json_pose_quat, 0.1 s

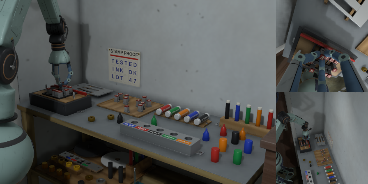R 354 267 95, 2 -4 -100, 16 -99 5, 13, tips 0 -13 146, 13 8 146, -14 8 146. Base. Camera -409 -1071 517, 65 70 -29, 74 -68 1
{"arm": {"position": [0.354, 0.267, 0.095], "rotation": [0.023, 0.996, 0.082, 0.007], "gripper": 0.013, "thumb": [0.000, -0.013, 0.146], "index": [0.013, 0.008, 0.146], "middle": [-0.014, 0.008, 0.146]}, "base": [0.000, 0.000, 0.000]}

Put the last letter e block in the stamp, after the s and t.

{"arm": {"position": [0.354, 0.267, 0.094], "rotation": [0.022, 0.996, 0.084, 0.005], "gripper": 0.000, "thumb": [0.000, -0.004, 0.141], "index": [-0.002, 0.001, 0.138], "middle": [0.001, 0.002, 0.138]}}
